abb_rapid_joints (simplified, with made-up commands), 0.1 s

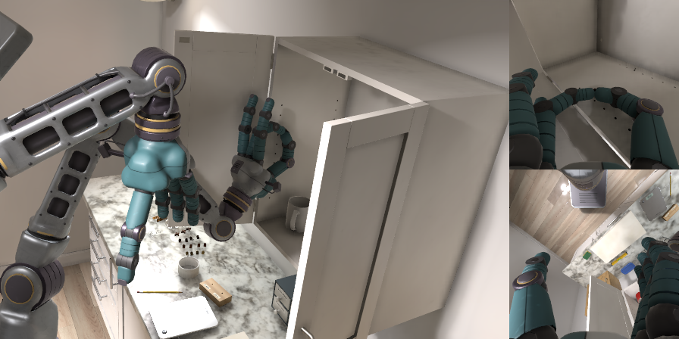R joints -48 21 4 61 -15 113 -42, 443 88 716, 0 0 -100, 0 100 0, 202, tips 0 -119 232, 37 116 235, 0 116 235, -37 116 235. L joints 7 8 -20 122 13 -102 -21, 572 683 775, 32 63 71, 51 51 -69, 0, tips 0 16 208, 37 -132 228, 0 -11 211, -37 -131 229. Torso joints 159. Camera 822 -701 1311, -21 88 -43, 96 28 10
T_ROB_R: MoveAbsJ [-48.0,21.0,3.9,60.9,-14.9,113.4,-42.4], v10, fine, tool0;
T_ROB_R: g_MoveTo 201.7;
T_ROB_R: Set_thumb [0.0,-119.0,232.1];
T_ROB_R: Set_index [36.8,116.4,234.7];
T_ROB_R: Set_middle [0.0,116.4,234.7];
T_ROB_R: Set_ring [-36.8,116.4,234.7];
T_ROB_L: MoveAbsJ [6.6,7.7,-19.6,121.9,12.8,-102.3,-21.3], v10, fine, tool0;
T_ROB_L: g_MoveTo 0.0;
T_ROB_L: Set_thumb [0.0,15.8,208.1];
T_ROB_L: Set_index [36.8,-132.3,228.4];
T_ROB_L: Set_middle [0.0,-11.0,211.0];
T_ROB_L: Set_ring [-36.8,-131.4,229.0];
Set_torso [159.3];

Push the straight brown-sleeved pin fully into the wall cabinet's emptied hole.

T_ROB_R: MoveAbsJ [-48.0,21.1,3.9,60.8,-14.9,113.5,-42.4], v10, fine, tool0;
T_ROB_L: MoveAbsJ [6.6,7.7,-19.6,121.8,13.0,-102.3,-21.4], v10, fine, tool0;
T_ROB_L: g_MoveTo 0.6;
T_ROB_L: Set_thumb [0.0,13.4,206.5];
T_ROB_L: Set_index [36.9,-140.5,223.7];
T_ROB_L: Set_middle [0.0,-7.4,209.4];
T_ROB_L: Set_ring [-36.9,-140.3,223.8];
